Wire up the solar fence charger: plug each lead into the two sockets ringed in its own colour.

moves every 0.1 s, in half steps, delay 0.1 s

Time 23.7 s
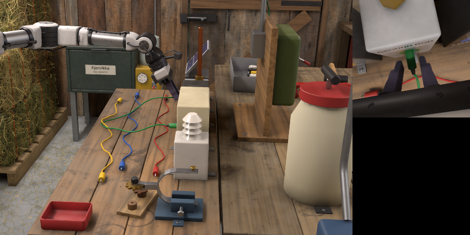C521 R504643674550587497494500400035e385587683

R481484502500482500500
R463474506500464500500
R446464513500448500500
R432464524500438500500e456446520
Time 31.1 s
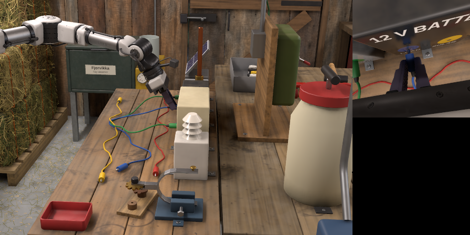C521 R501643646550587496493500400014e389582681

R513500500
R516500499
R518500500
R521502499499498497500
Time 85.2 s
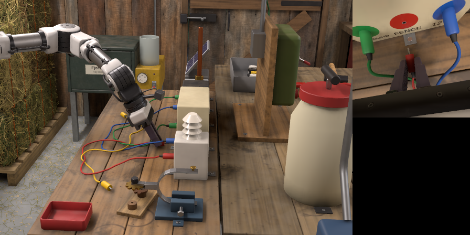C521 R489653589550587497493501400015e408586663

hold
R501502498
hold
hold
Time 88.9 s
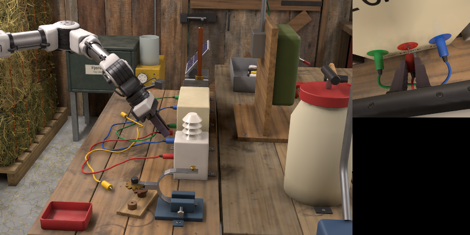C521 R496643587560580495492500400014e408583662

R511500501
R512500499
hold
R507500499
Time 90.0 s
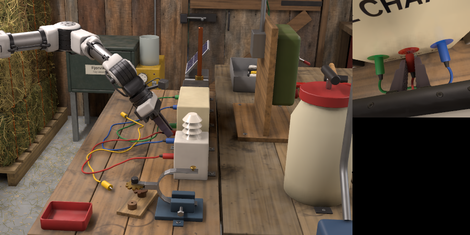C521 R498643587560580496493500400014e409583661

R514500498
R519500498
R521500497
R523500498
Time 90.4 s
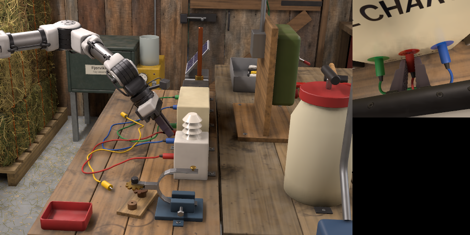C521 R499643587559581496493500400014e410583660

R521500497
hold
hold
R507500499
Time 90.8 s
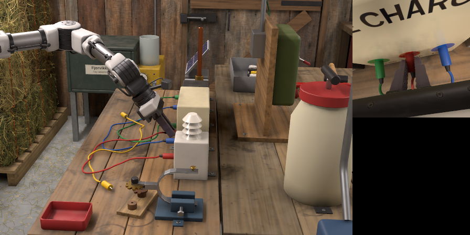C521 R499643587559581496493500400014e410583659

R498500499
R496500498
hold
hold
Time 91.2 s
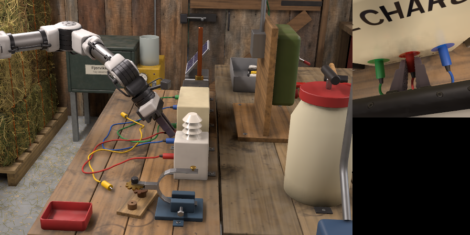C521 R499643587560580496493500400014e410583660

R498498499500500500516
hold
hold
hold
hold
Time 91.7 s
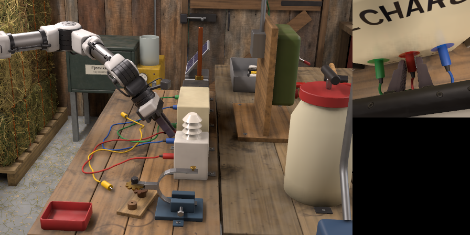C521 R499643586560580496493500400030e410583660

hold
R496498500500496500504
R486490502500490500500
R470478505499476502500
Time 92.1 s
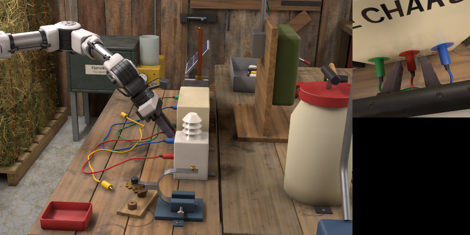C521 R498642587560580498496500400034e410583660

R453466512499456502500e505470491
R441462524498442504500e505464489
R435466543500436504500
R440478566499434506500
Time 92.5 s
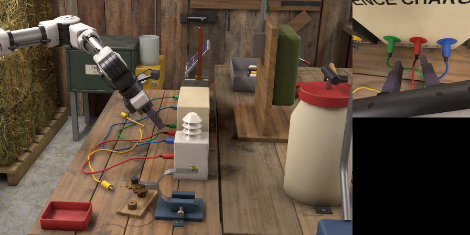C521 R485634594554581522538500407034e410577659

R447492581498434504500e488492514
R455502589498434504500e487500516
R458504591497434505500e487504516
R459506589497434505500e483500520
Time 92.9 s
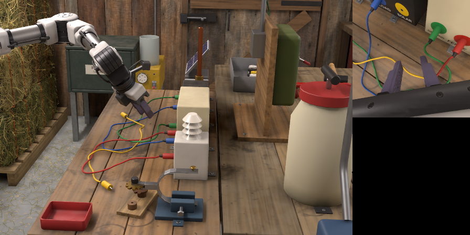C521 R477634609539583540572499431034e407577663

R459506589496434503500e482480518
R457506588496434503500e477460518
R458502586496434503500e479456514
R458506586496434503500e478458513
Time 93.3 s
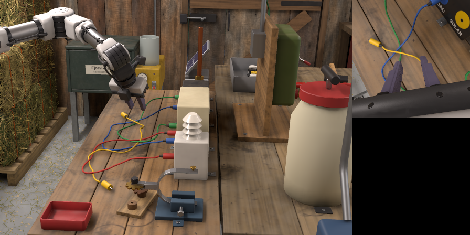C521 R468635628516585551596499472034e403571667

R461510586497436501500e475472519
R464520576496436500500e478496520
R469528561496434500500e492496507
R479530541496440500500
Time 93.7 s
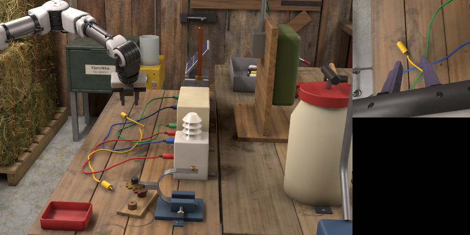C521 R460639644491586550598500519034e398567670

R489524521497450501500e505514498
R494516508497466501500e505514498
hold
hold
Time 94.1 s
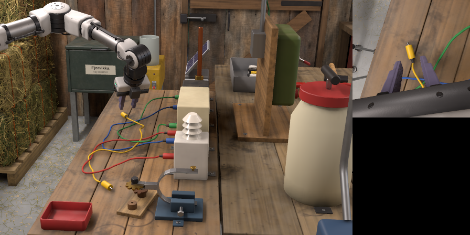C521 R459642647478587545590500543034e399569670

R500500500
R500500500500500500500
R497510505
R492524512500502500500
R489536517500504500500
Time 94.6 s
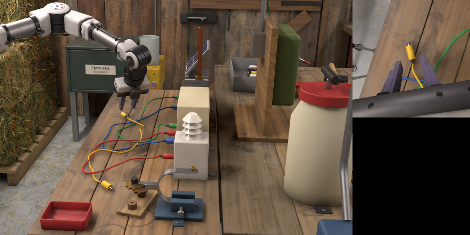C521 R458645648479587545590500543034e399571671

R490540520500504500500
R492538521500504500500
R492530516
R495522511
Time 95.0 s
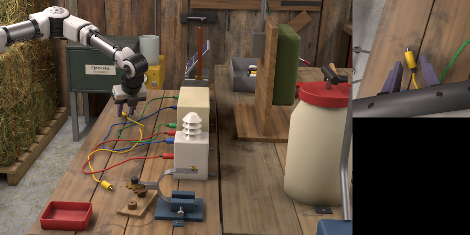C521 R456652652480587545591500540034e397574673

R497512505e500498500
R498506504
hold
hold
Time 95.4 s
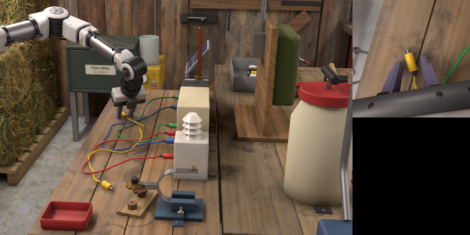C521 R456653652480587545591500540034e397574673

R499506502502500501466
hold
hold
hold
hold
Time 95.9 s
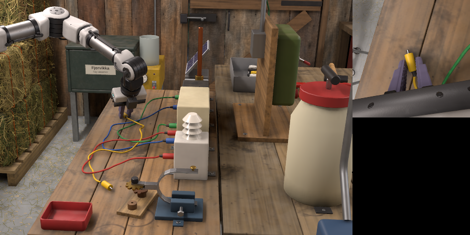C521 R456653652480586546591500540015e397574673

hold
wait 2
R501494503500508500500
R501476503500518500500
R503444504501534498500
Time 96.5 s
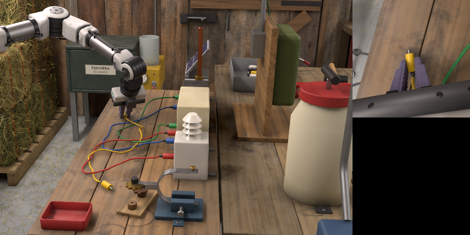C521 R456650652484586548595500532014e396572674

R506424510501550498500
R519436541500560500500e450446524
R533462575499562502500e442462531
R542484598500564500500e437482535
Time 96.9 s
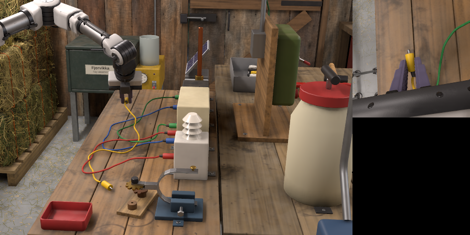C521 R460639660502587550600500496015e386563679

R544496603501564498500e434496538
R544502603501564498500e434504536
R544502603500566500500e441512533
R542502602502566501500e444520530
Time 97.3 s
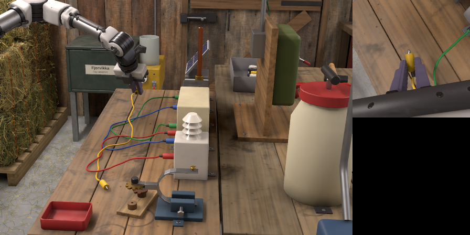C521 R469639681524587543587500451015e374563686

R542504602501564498500e451526526
R546504600501564498500
R552506596500564500500
R566508581500564500500
